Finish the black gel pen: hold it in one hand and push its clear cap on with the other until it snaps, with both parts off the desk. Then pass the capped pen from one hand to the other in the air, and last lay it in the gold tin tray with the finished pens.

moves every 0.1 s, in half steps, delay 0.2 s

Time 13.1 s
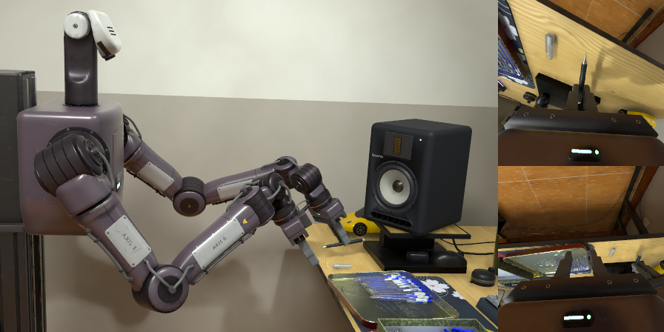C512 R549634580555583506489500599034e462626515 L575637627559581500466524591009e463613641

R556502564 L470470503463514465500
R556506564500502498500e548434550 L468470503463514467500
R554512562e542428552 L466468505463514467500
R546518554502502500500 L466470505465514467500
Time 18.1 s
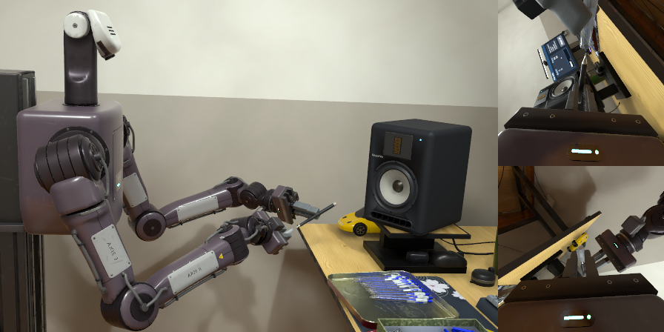C512 R533632623553528580444441558013e448634510 L556619632583506444527583549009e433633641

hold
hold
R500500498
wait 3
R500498498
R504498500
R506498502
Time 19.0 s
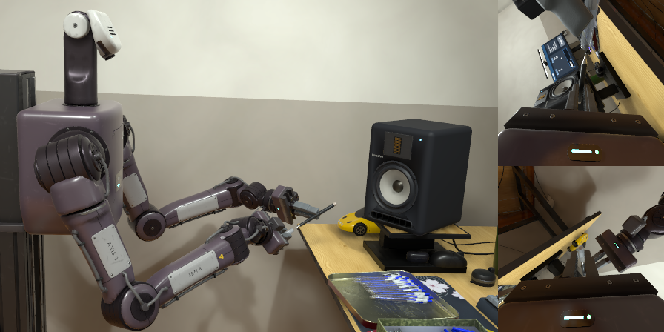C512 R533632623553529580444441558013e449634510 L556619632583506444527583549009e433633641

R506496504
R508492502
R508492502
R506492502
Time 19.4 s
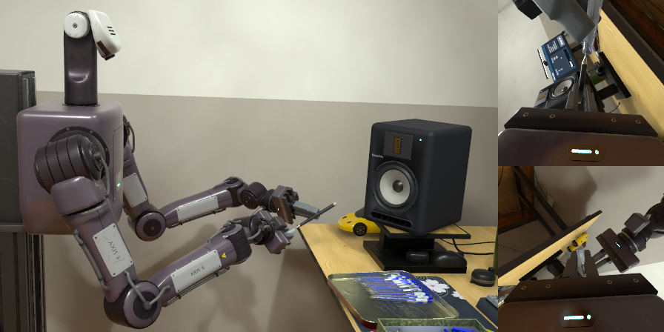C512 R535632624553529580444441558013e450634511 L556619632583506444527583549009e433633641

R506492502
R508492502
R508492502
R508492500
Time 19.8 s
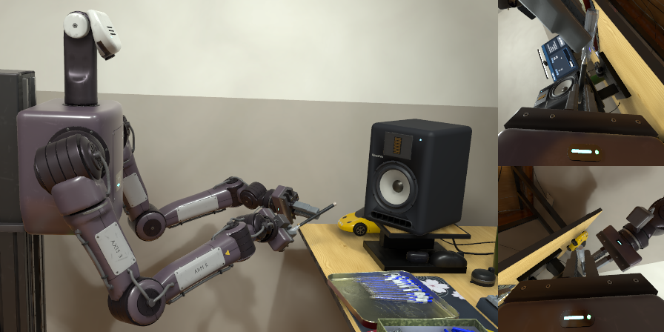C512 R537630625553529580444441558013e451633513 L556619632583506444527583549009e433633641

R508494500
R508494502
R508494502
R508492502
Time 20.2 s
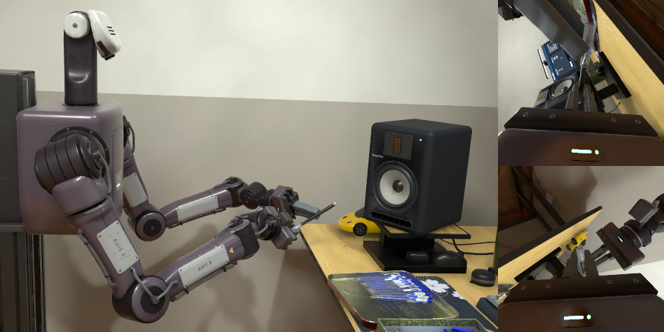C512 R539629625553528580443441558013e453632514 L556619632583506444527583549009e433633641

R508492500
R508494502
R508494502
R508494502
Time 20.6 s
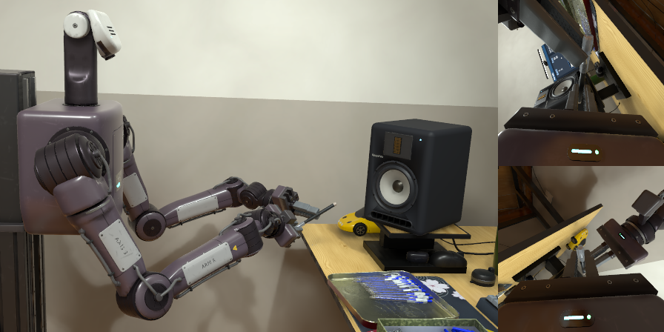C512 R541628626553529580444441558013e455631515 L556619632583506444527583549009e433633641

R508492502
R508492500
R508492500
R508494502
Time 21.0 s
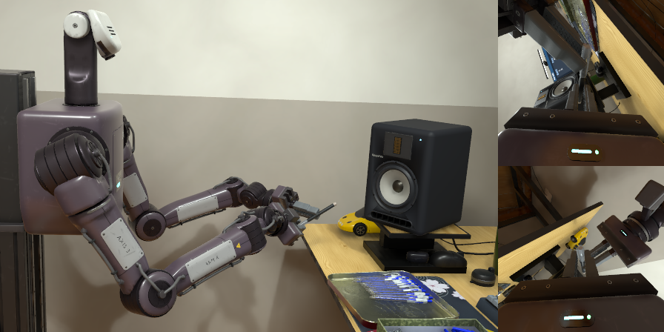C512 R543627627553529580444441558013e456630517 L556619632583506444527583549009e433633641

R508492502
R510492502 L494500496500502500500
R514490502
R516488503
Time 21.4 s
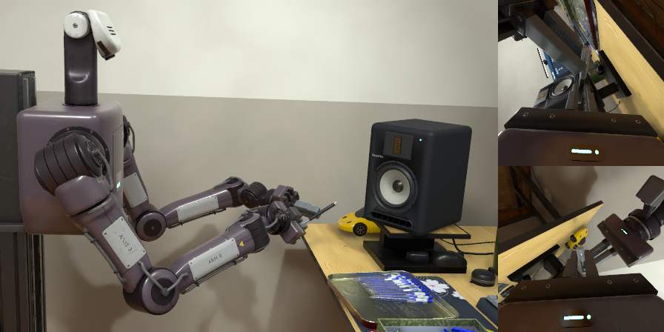C512 R544626628552529580443441558013e458629517 L556619633583505445527583549009e433633641

R498498498500500500500 L498498498500500500500
R496500496502502500500
hold
hold
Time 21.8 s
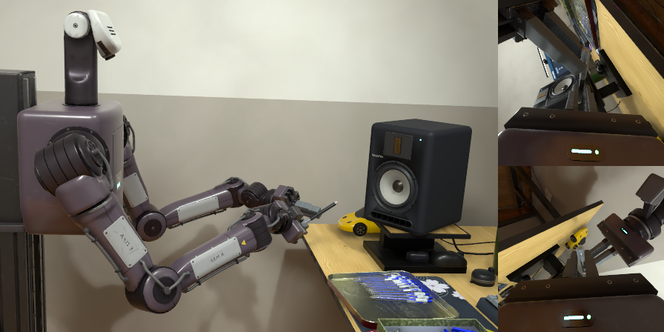C512 R545626628552529580443441558013e459628518 L557619633583505445528583549009e433633640

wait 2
R494498494
R492500494
hold
R494500496
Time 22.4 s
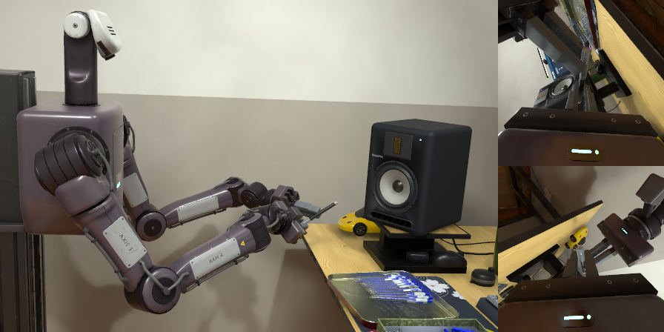C512 R545626628552529580443441558013e458629518 L556619633583505445528583549009e433633641

hold
hold
R498498498
hold
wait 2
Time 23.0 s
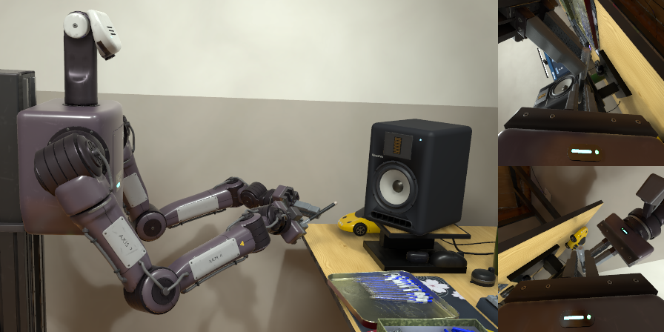C512 R545626628552529580443441558013e458629518 L556619633583505445528583549009e433633641

R498498498
hold
hold
hold
R498498498
hold
hold
hold
R498498498500500500517
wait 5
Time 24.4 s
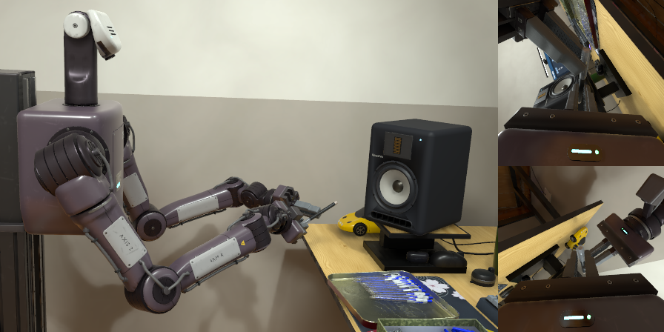C512 R545626628552529581443441558014e458629518 L557619633583505445528583549009e433633641

R498496496
R498488488
R503478480498500502500
R517462479496496504500
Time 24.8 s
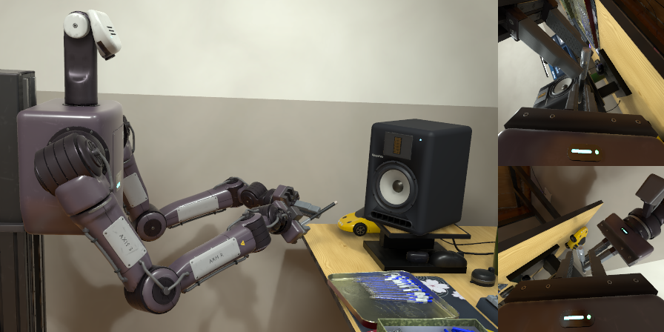C512 R545626628552529580443441558030e458629518 L557619633584505445528583549009e433633640

R535448485492492508500
R552448502488488510500
R561454518488486512500
R561468534488486512500
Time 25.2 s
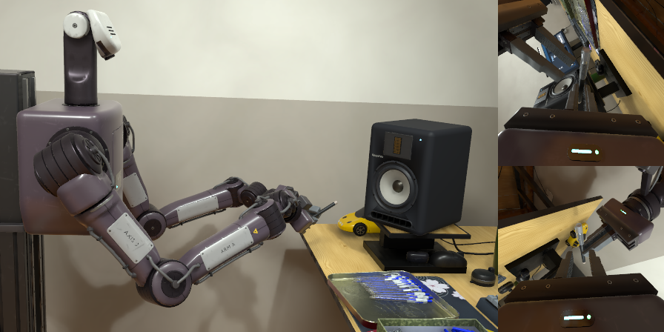C512 R551617624547535581443442558030e464625518 L557619633584505445528583549009e433633640

R551484542488488510500
R533500539492492508500
R517512533
R507512520498500500500
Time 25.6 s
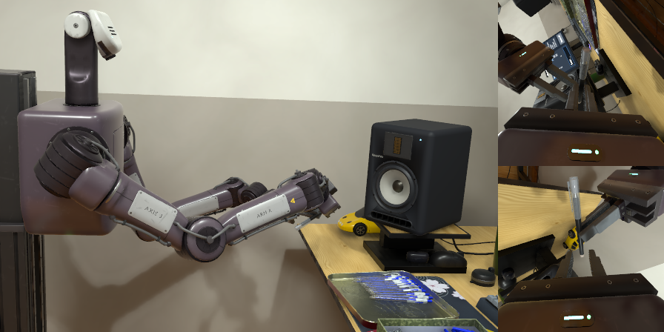C512 R563612633536546581442442558030e480605529 L557619633584505445528583549009e433633640

R502506506
hold
hold
R496500498500500500470
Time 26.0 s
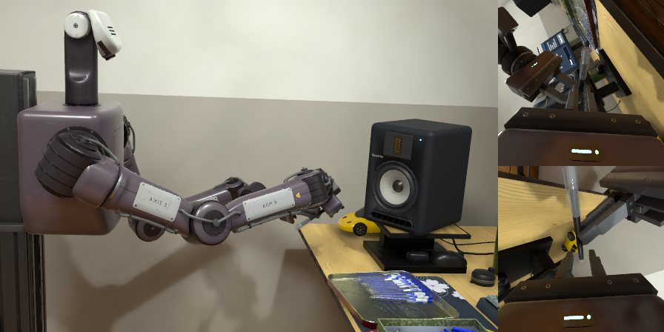C512 R565614637535547581442443558030e482598534 L557619633584505445528583549009e433633640

hold
hold
hold
hold
hold
